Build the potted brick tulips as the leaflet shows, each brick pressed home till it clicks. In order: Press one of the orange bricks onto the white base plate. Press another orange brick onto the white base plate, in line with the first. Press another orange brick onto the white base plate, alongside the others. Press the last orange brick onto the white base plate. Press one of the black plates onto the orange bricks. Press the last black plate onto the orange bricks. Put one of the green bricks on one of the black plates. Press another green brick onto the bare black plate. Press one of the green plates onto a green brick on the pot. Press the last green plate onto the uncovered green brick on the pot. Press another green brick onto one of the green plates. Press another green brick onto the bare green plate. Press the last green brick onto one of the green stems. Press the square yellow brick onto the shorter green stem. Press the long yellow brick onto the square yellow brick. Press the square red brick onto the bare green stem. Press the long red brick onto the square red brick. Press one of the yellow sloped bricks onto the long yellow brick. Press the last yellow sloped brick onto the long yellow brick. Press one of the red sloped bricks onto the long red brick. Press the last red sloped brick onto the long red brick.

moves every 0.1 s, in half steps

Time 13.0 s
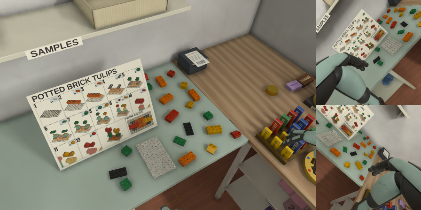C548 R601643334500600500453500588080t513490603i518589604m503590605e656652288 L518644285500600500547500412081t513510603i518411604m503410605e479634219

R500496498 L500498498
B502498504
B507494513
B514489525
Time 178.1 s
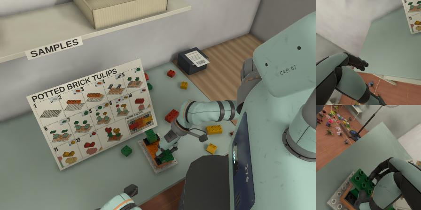C548 R516702367500600501413500451016t515519591i514558592m505537553e606660394 L466655288500600500599500485081t513510603i518411604m503410605e481608210

R502498501
hold
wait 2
R496506500498494499500
R490512501499490497500
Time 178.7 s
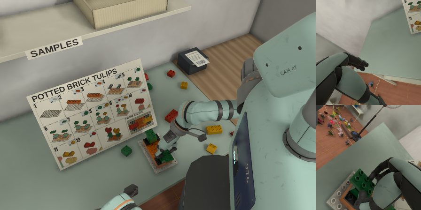C548 R515704367501600500414501448016t515519591i514558592m505537553e605660396 L466655288500600500599500485081t513510603i518411604m503410605e481608210

R489512503
R492508502500498500500
R497502498
hold
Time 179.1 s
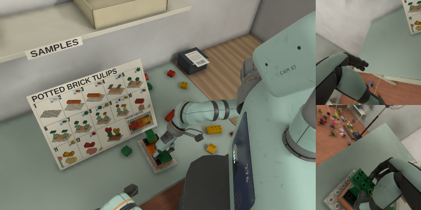C548 R513705368501600500415501447016t516518591i514558591m505537553e602661397 L466655288500600500599500485081t513510603i518411604m503410605e481608210

hold
Rt499516493
R502498501
R502492501500498500500
R501488498
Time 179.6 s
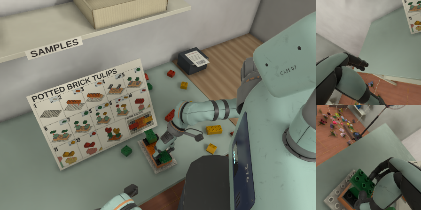C548 R513705368501600500416501446016t514519591i514558592m505537553e602661398 L466655288500600500599500485081t513510603i518411604m503410605e481608210

R501492498
R503500499
R503504499
R501504498
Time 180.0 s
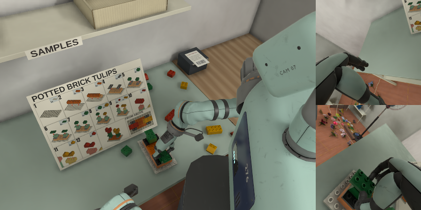C548 R513705367501600500416501446016t514519591i514558592m505537553e602661398 L466655288500600500599500485081t513510603i518411604m503410605e481608210

hold
hold
R503492499500504500500
R503488499500508500500
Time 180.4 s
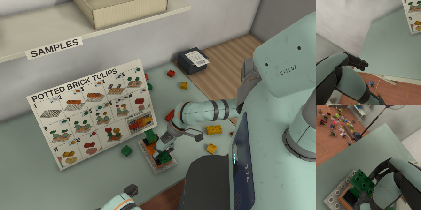C548 R513705367501600500415501447016t514519591i514558592m505537553e602661397 L466655288500600500599500485081t513510603i518411604m503410605e481608210

R501492498500506500500
R501502498
R501504498
R503504499
